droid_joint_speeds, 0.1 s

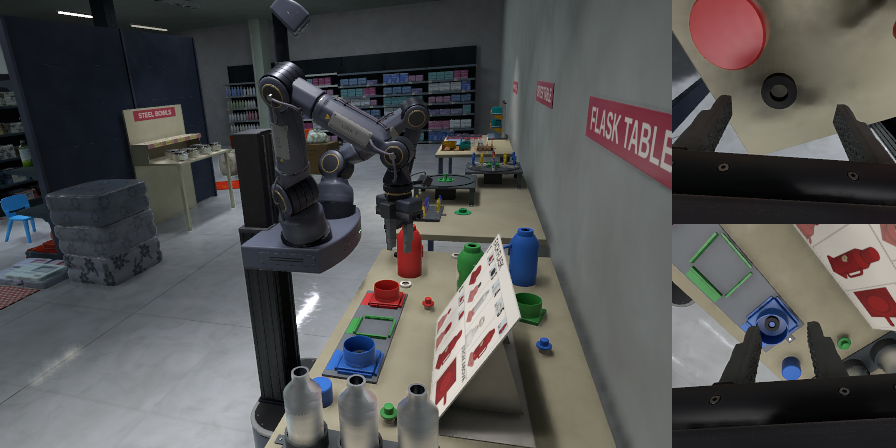R joints 36 13 21 105 -28 59 -57, 394 -367 308, 1 0 -100, 82 -57 0, 41. L joints -6 59 -45 134 -61 -20 15, 264 306 55, -1 0 -100, -44 -90 0, 92. Torso joints 584. Base. Camera 572 -1365 690, -30 90 -30, 95 30 -6

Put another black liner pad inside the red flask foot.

[0.00, 0.00, 0.00, 0.00, 0.00, 0.01, 0.00, 0.63, 0.04, 0.18, 0.01, -0.08, 0.11, -0.10, -0.05, 0.17, -0.001, 0.000, 0.000, 0.00]
